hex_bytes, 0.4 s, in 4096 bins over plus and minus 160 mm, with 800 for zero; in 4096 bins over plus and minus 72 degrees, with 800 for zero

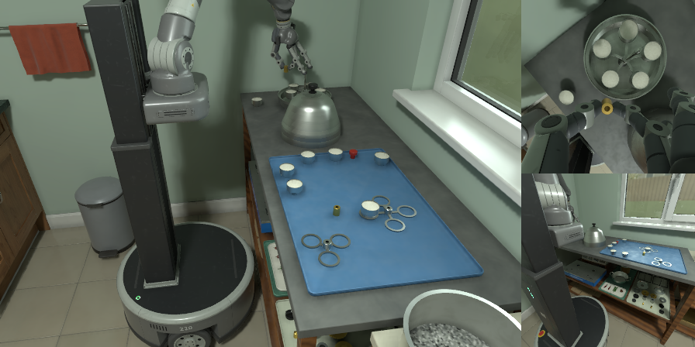R 108 518 1714, 9 98 15, 86 0 -51, 13, tips 0 -21 175, 30 100 174, 0 15 178, -30 102 174. Base. Camera 1508, -1 54 84, 100 2 0

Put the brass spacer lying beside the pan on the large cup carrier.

B9E9CD711800800800FFB8008008008007BC828800800800800800800800800800
